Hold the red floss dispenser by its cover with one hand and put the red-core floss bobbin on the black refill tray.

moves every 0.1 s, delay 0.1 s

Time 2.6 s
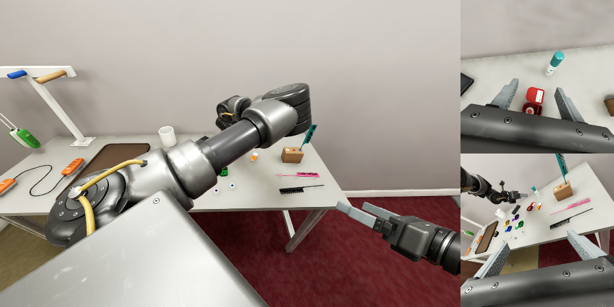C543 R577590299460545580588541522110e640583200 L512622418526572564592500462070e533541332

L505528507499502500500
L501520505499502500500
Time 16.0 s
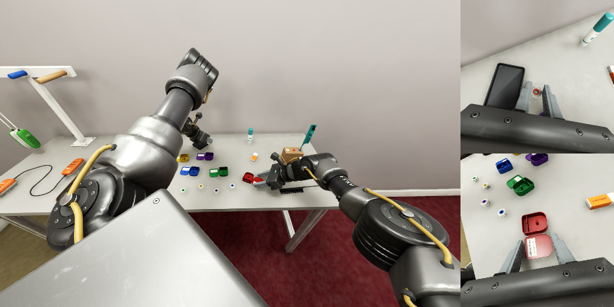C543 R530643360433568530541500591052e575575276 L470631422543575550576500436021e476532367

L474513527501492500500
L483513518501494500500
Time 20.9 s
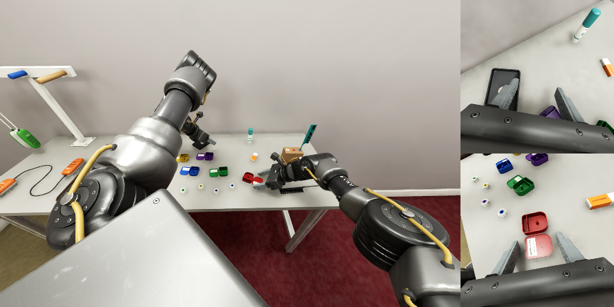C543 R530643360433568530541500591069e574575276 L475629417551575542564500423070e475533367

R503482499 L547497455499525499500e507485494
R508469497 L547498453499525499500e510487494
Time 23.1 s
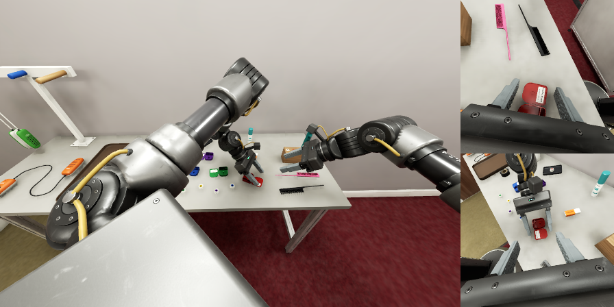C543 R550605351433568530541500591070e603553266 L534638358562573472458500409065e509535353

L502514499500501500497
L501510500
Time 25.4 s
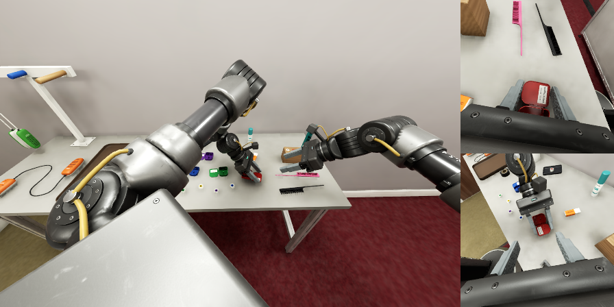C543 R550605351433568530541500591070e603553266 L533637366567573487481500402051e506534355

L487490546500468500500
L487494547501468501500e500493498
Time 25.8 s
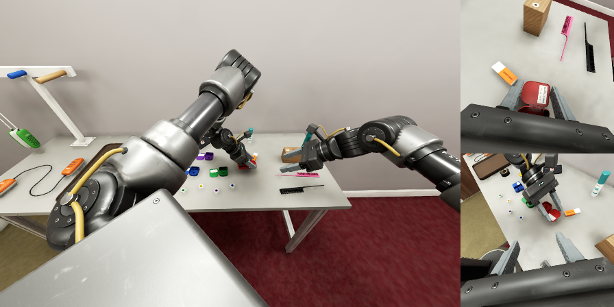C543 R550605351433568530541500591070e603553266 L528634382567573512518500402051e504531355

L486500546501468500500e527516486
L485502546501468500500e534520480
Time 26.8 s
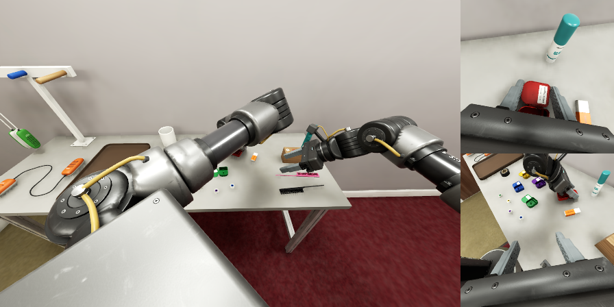C543 R550605351433568530541500591070e603553266 L515641419531573561589499455051e526548341

L500503500
hold
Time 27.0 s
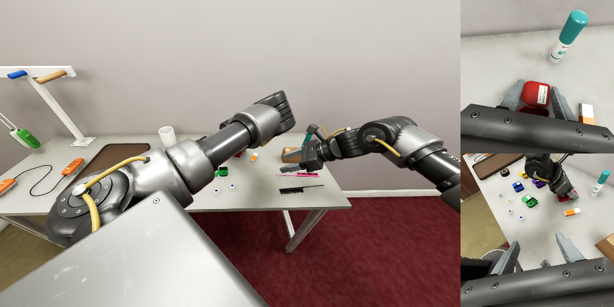C543 R550605351433568530541500591070e603553266 L515643419529573562591500458051e527549340

hold
L500501500500500500515
hold
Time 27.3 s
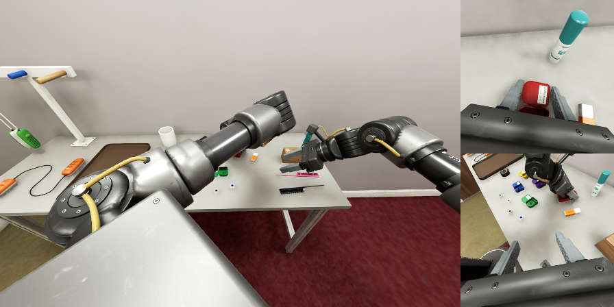C543 R550605351433568530541500591070e603553266 L515643419528573562591500458051e527549340

R500500500
hold
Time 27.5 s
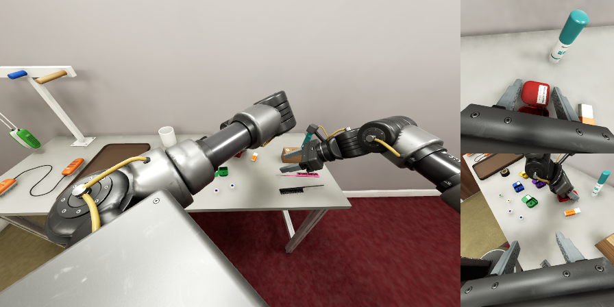C543 R550605351433568530541500591070e603553266 L515643419529573562591500458065e527549340

L499499500
L499489499
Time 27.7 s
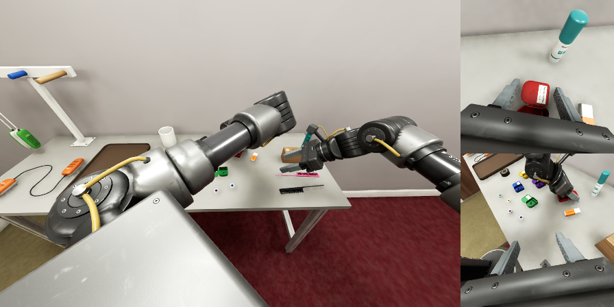C543 R550605351433568530541500591070e603553266 L515643419528573562591500459066e527549340

L498478496
L496466490
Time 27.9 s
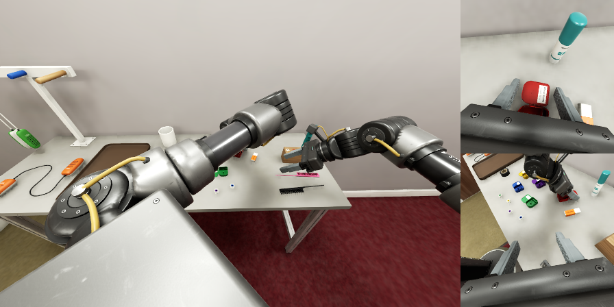C543 R550605351433568530541500591070e603553265 L515640419528573562591500459066e527548339

L493461484
L491460479e501464490
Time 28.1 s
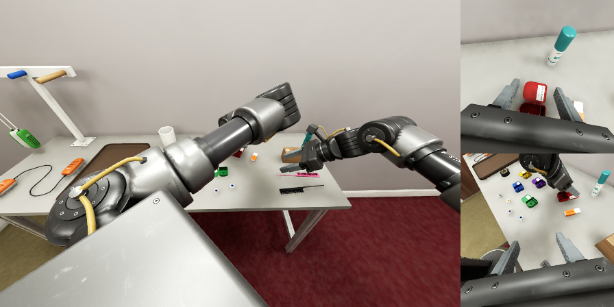C543 R550605351433568530541500591070e603553266 L514634417528573562591500459066e528544338

L489464477
L490471478
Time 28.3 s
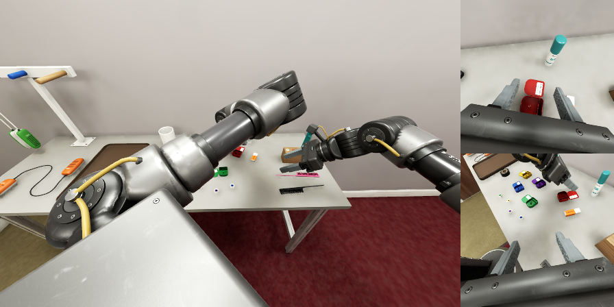C543 R550605351433568530541500591070e603554266 L512626413528573562591500459066e528537336

L492479483
L496489490
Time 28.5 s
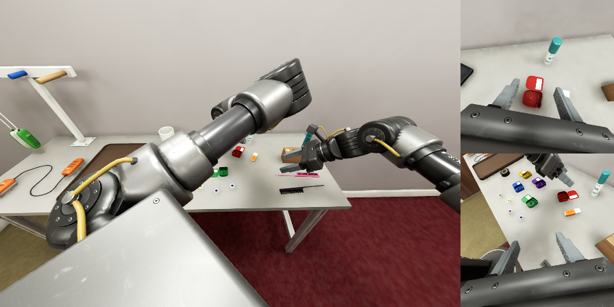C543 R550605351433568530541500591070e603554266 L510621409528573562591500459066e529531334

hold
hold
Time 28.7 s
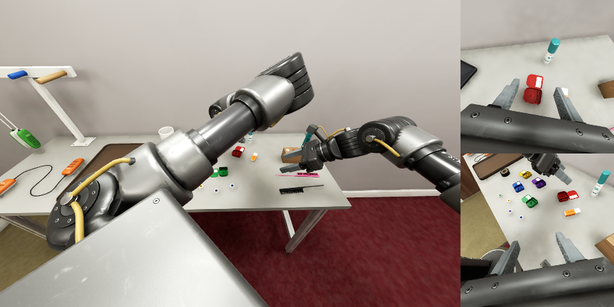C543 R550605351433568530541500591070e603554266 L509619407528573562591500459066e528529333

L500500500
hold
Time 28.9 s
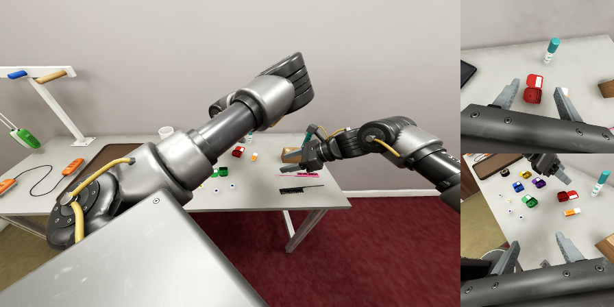C543 R550605351433568530541500591070e603553266 L509619407529573562591500458066e528529333

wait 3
L499499500
hold
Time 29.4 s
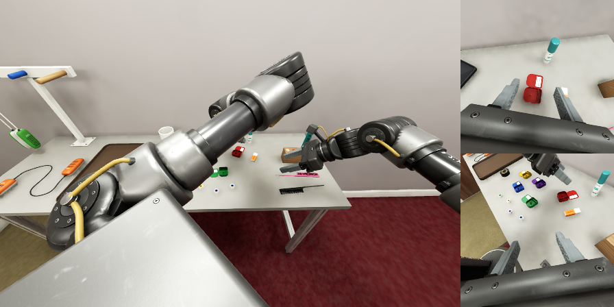C543 R550605351433568530541500591070e603554266 L509619407528573562591500458066e528529333

hold
hold
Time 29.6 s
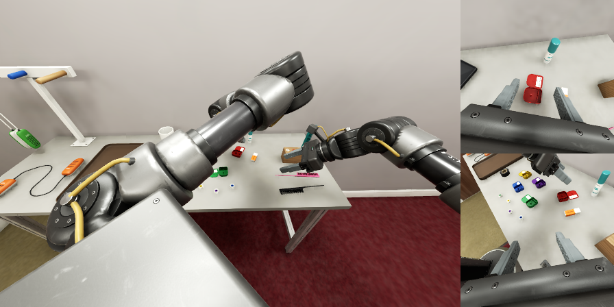C543 R550605351433568530541500591070e603554266 L509619407528573562591500458066e528528333

hold
hold
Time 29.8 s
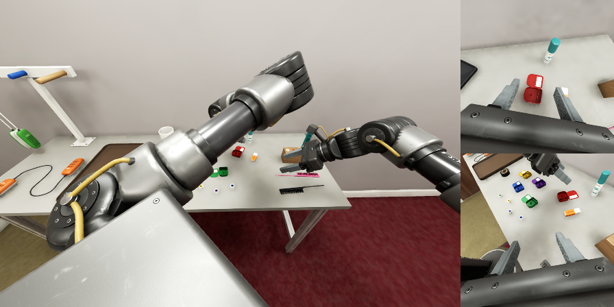C543 R550605351433568530541500591070e603554266 L509619407528573562591500458066e528528333

hold
hold
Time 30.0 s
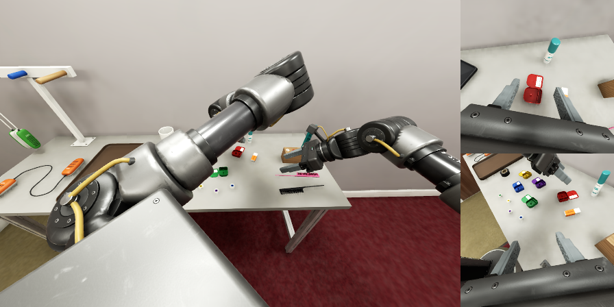C543 R550605351433568530541500591070e603553266 L509619407528573562591500458066e528528333

hold
hold
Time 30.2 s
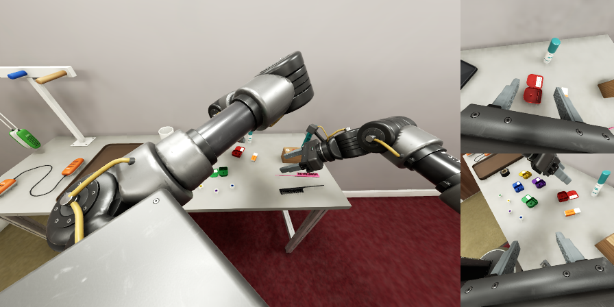C543 R550605351433568530541500591070e603554266 L509619407528573562591500458066e528528333

hold
hold
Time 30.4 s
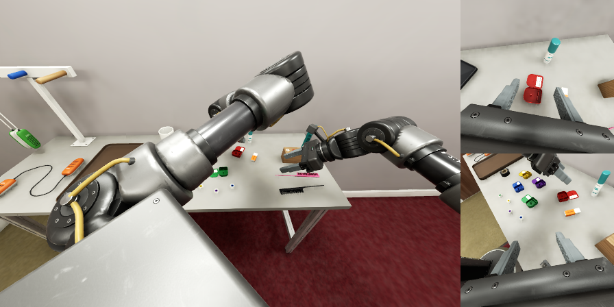C543 R550605351433568530541500591070e603554266 L509619407528573562591500458066e528528333

done
